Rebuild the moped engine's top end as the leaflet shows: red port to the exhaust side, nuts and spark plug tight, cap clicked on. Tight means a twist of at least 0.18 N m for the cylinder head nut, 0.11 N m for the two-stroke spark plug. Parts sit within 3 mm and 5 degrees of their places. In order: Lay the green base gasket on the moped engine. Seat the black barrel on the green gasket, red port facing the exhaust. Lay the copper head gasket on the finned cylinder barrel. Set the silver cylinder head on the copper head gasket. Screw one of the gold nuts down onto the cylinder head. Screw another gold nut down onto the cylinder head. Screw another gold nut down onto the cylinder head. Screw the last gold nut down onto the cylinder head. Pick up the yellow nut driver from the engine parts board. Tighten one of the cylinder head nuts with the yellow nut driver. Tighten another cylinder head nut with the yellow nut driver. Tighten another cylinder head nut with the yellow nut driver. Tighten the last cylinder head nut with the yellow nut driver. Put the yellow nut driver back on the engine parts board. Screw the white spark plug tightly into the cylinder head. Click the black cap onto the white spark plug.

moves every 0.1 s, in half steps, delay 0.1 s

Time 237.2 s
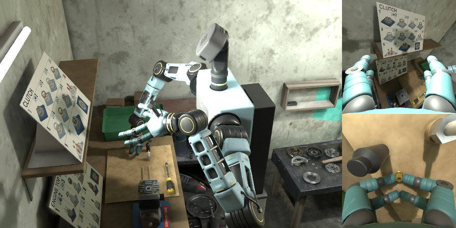C533 R441825645491600502480500402008t519488609i519513609m481507609r481494610e485707663 L465666490418533547541477588111t519566631i519434631m481434631r481566631e546705428

hold
R502494500i500495498
R502470498500494500500
R503440493500486502500
R503406477499468508500
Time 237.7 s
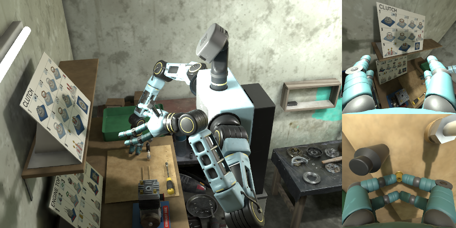C533 R441823645491600502480500402006t519490609i519511609m481507608r481494608e486706663 L465666490418533547541477588111t519566631i519434631m481434631r481566631e546705428

R506386457498448514500
R510378428499426524500
R516380401501408534500
R521390380504394544500
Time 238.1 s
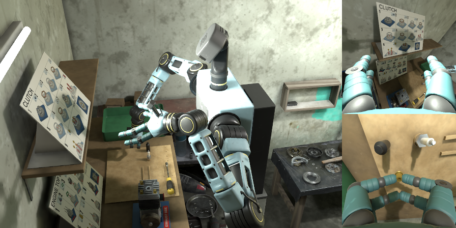C533 R441807640484599498505499400006t519490609i519511609m481507608r481494608e494698671 L465666490418533547541477588111t519566631i519434631m481434631r481566631e546705428

R525400365509382551500
R530412358520376552500
R536420355528374551500
R539428353537372543500e463500485
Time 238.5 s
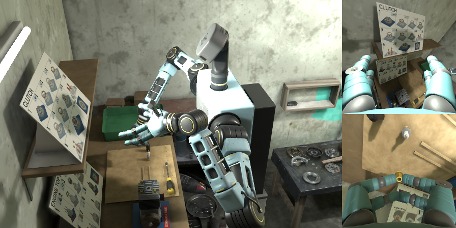C533 R445789616462591486567516428006t519490609i519511609m481507608r481494608e502695675 L465666490418533547541477588111t519566631i519434631m481434631r481566631e546705428

R541434353544372536500
R543440352550372523500
R547444354554372512500
R551448353556372498500
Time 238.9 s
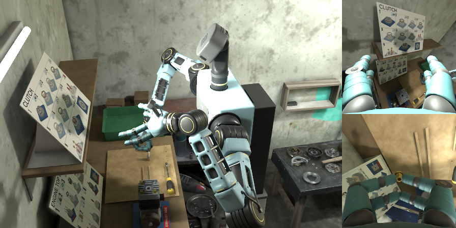C533 R450779595457588479590540485006t519490609i519511609m481507608r481494608e494695671 L465666490418533547541477588111t519566631i519434631m481434631r481566631e546705428

R556450354555372488500e348448358
R560454354551374476500e362438330
R563458351546376467500e384438313
R571464348539382462500e412460311
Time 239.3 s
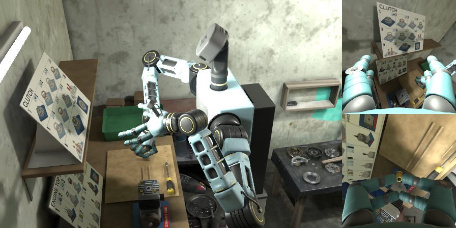C533 R458772572475595483575530559006t519490609i519511609m481507608r481494608e470689651 L465666490418533547541477588111t519566631i519434631m481434631r481566631e546705428

R577468349529390461500
R579480359519404467500
R575496376510422474500
R559520408504444483500
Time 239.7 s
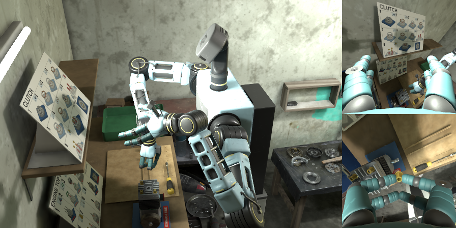C533 R470767548502600497527503596006t519490609i519511609m481507608r481494608e458684620 L465666490418533547541477588111t519566631i519434631m481434631r481566631e546705428

R540536444499464490500
R520534473497482496500
R509522491
hold
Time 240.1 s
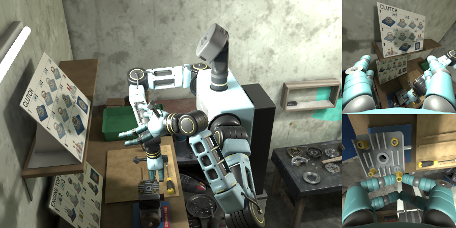C533 R478771536510600501500499600006t519490609i519511609m481507608r481494608e457689606 L465666490418533547541477588111t519566631i519434631m481434631r481566631e546705428

hold
hold
hold
hold
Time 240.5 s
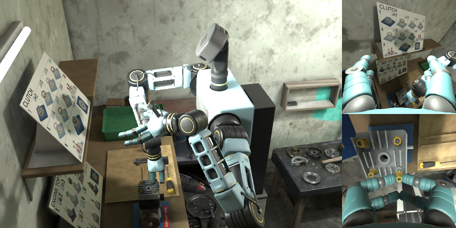C533 R478772535509600500500500600006t519490609i519511609m481507608r481494608e457690605 L465666490418533547541477588111t519566631i519434631m481434631r481566631e546705428

hold
R501498506
hold
hold
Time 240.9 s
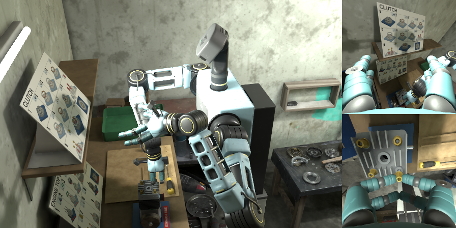C533 R478772536509600500500500600006t519490609i519511609m481507608r481494608e457690605 L465666490418533547541477588111t519566631i519434631m481434631r481566631e546705428

Rt500502499i500495496
R502500502
hold
hold
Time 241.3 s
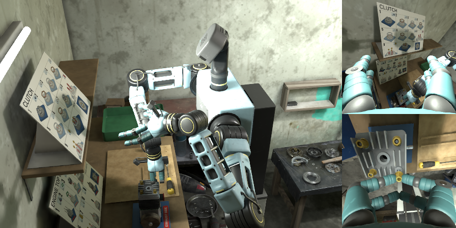C533 R478772536509600500500500600006t519489609i519511609m481507608r481494608e457690606 L465666490418533547541477588111t519566631i519434631m481434631r481566631e546705428

R502508502
R504514501
R504520501
R503520504e501508494
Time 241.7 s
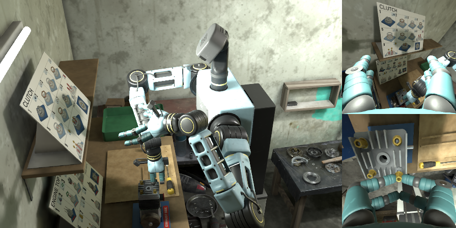C533 R478774535510600500500500600006t519489609i519511609m481507608r481494608e457691605 L465666490418533547541477588111t519566631i519434631m481434631r481566631e546705428

R501516504e501500492
Re500498498
hold
hold
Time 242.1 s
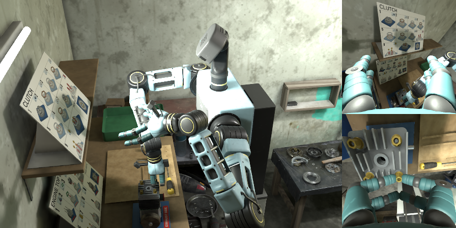C533 R478776536509600500500500600006t519489609i519511609m481507608r481494608e457691604 L465666490418533547541477588111t519566631i519434631m481434631r481566631e546705428

hold
R502500502
R502498498500526500500t500503498r500503498
R499498490500574500500m500497498
R496496484500618500500
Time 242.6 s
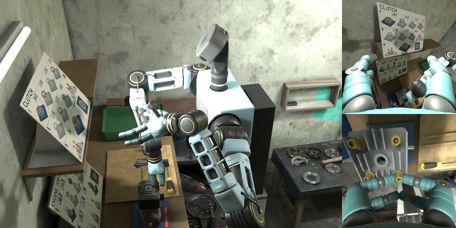C533 R478776535509600499507500600006t519489609i519511609m481507608r481494608e457692605 L465666490418533547541477588111t519566631i519434631m481434631r481566631e546705428

R491496481500644500500e500504502
R487498482500654500500
R482498486498658500500
R478498491498660500500
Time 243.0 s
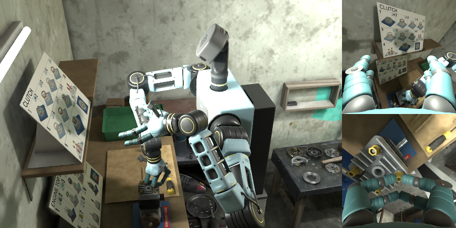C533 R477776532507600494567500574006t519489609i519511609m481507607r481494608e457692605 L465666490418533547541477588111t519566631i519434631m481434631r481566631e546705428

R477498497500660500500
R476498501500660500500e501510504
R477498507500660500500e501510504
R480498513500660500500e501512506
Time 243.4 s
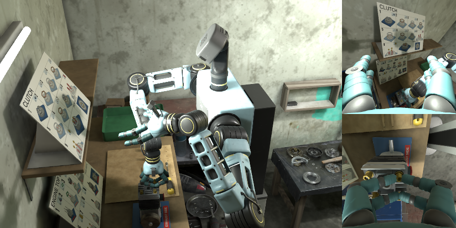C533 R473776531500600491600500494006t519489609i519511609m481507607r481494608e458695606 L465666490418533547541477588111t519566631i519434631m481434631r481566631e546705428

R483498519500658500500e502516502
R487498522500658500500
R492498525500660502500
R496496527500660502500
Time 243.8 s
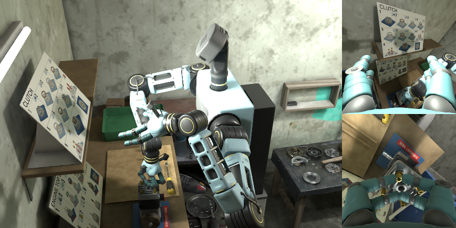C533 R469776533493600495558500419006t519489609i519511609m481507607r481494608e458697607 L465666490418533547541477588111t519566631i519434631m481434631r481566631e546705428

R502498528500660502500e505526503
R508498527500658500500e505526505
R514498526500658500500e505526505
R519498521500660500500e507532507
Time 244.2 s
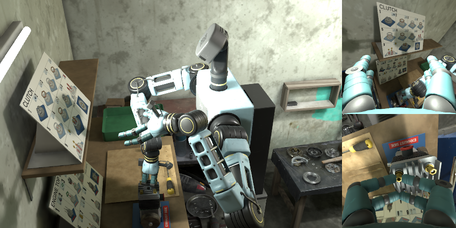C533 R468776538491600504463500407006t519489609i519511609m481507607r481494608e459702608 L465666490418533547541477588111t519566631i519434631m481434631r481566631e545705428

R523498519500660500500e509534507
R526496514500660502500e509534507
R527498508500658502500e511536506
R529498502500658500500e513540506
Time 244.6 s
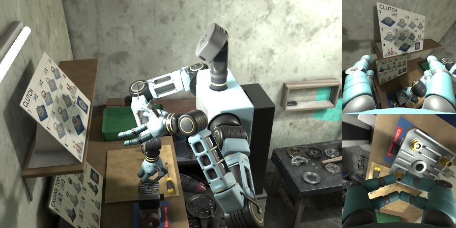C533 R471776540497600509408500461006t519489609i519511609m481507607r481494608e460707609 L465666490418533547541477588111t519566631i519434631m481434631r481566631e545705428

R528498498500658500500e513538508
R525498492500660500500e513536508
R522498487500660500500
R518498487500632500500
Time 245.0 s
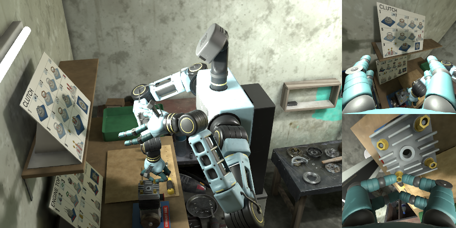C533 R476776540505600509412500547006t519489609i519511609m481507607r481494608e462713611 L465666490418533547541477588111t519566631i519434631m481434631r481566631e545705428

R511498492500584500500
R506498497500540500500
hold
hold
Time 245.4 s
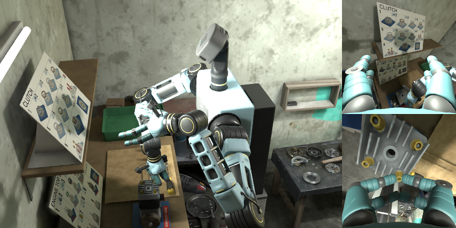C533 R478776538509599505452500588006t519489609i519511609m481507607r481494608e464717611 L465666490418533547541477588111t519566631i519434631m481434631r481566631e546705428

hold
R501492504500490502500i500496498m500498499r500502499
R499488506500476502500t500501499i500499499m500499499r500501499
R495488511500436502500t500499500i500501500m500501500r500499500
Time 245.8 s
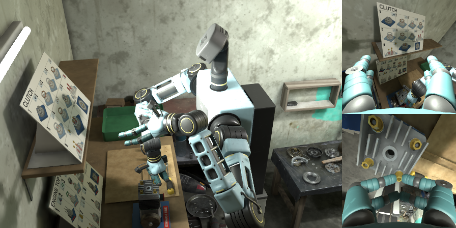C533 R478776538509599505452500588006t519489609i519511609m481507607r481494608e464717611 L465666490418533547541477588111t519566631i519434631m481434631r481566631e546705428

R490492516500394500500t500497500i500503500m500503500r500497500
R484496516500364500500t500496500i500504500m500504500r500496500e485462494
R480498515500350500500m500505500r500495500e483456494
R477498509500346500500i500501500m500505501r500495501
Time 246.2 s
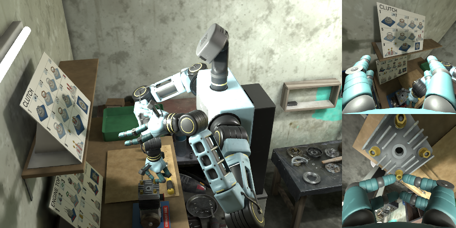C533 R476774540505600508417500556011t519487609i519514610m481509608r481492608e462714611 L465666490418533547541477588111t519566631i519434631m481434631r481566631e546705428

R476500503500344500500r500496501
R477498497500344500500r500497501
R479498493500344500500e491466491
R482500488500344500500e491464491
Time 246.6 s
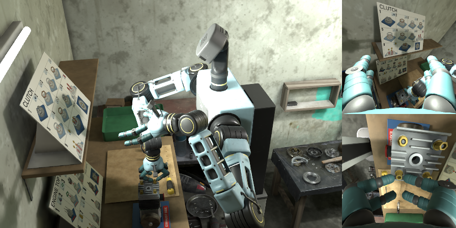C533 R472774540497600509404500473014t519485609i519515610m481514608r481487609e460707610 L465666490418533547541477588111t519566631i519434631m481434631r481566631e546705428

R484500484500344500500e491462493
R489500481500344500500
R493498479500344500500
R501498478500344500500
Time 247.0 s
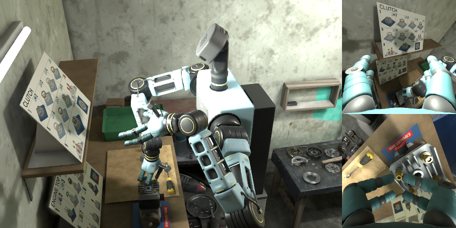C533 R469775538491600504459500409014t519485609i519515609m481514609r481486609e458701608 L465666490418533547541477588111t519566631i519434631m481434631r481566631e546705428

R505498477500344500500
R511498480500344500500e497476492
R514498482500344500500e497474492
R520500485500344500500e497478494
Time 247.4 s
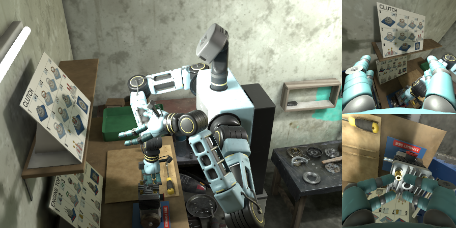C533 R469774533492600496544500410014t519485609i519515609m481514609r481486609e458698607 L465666490418533547541477588111t519566631i519434631m481434631r481566631e546705428

R523500489500344500500e497480496
R525500494500344500500e498484498
R526498498498344500500e499486494
R527498504498344500500e499488496
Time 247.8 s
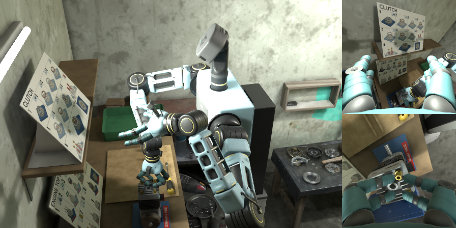C533 R472775531498600491597500476014t519485609i519515609m481514609r481486609e458694606 L465666490418533547541477588111t519566631i519434631m481434631r481566631e546705428

R526498510500344500500e499490496
R522500515500344500500e499490496
R521500517500352500500e499492496
R514500514500392498500e500496498
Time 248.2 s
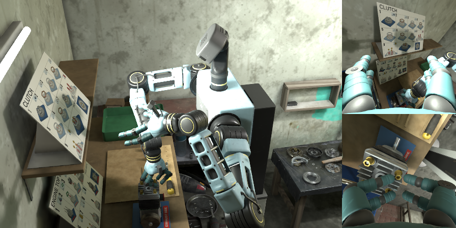C533 R477775532506600493574500568014t519485609i519515609m481514609r481486609e457692606 L465666490418533547541477588111t519566631i519434631m481434631r481566631e546705428

R508500511500438500500e500500500
Re500500500
R503500504
hold
